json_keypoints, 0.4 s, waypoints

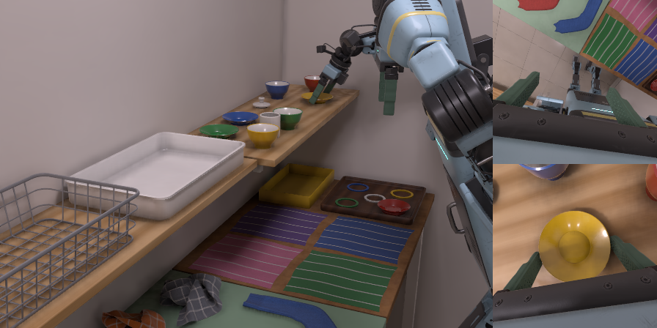R 451 -561 379, 45 -15 -88, -35 -94 -2, 110. L 313 189 542, 0 0 -100, 0 -100 0, 110. Base. Camera 451 1475 842, 11 -94 -33, -99 -12 0
{"right": {"points": [397.9, -543.2, 485.3, 473.9, -500.2, 380.4, 428.9, -622.2, 378.4]}, "left": {"points": [313.4, 188.7, 662.0, 313.4, 123.6, 542.1, 313.4, 253.6, 542.0]}, "base": [0.0, 0.0, 0.000]}

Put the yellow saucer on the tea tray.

{"right": {"points": [405.2, -546.4, 485.7, 480.3, -503.5, 380.2, 435.4, -625.4, 378.6]}, "left": {"points": [314.1, 188.1, 662.3, 314.2, 123.2, 542.3, 314.1, 253.2, 542.3]}, "base": [0.0, 0.2, 0.000]}
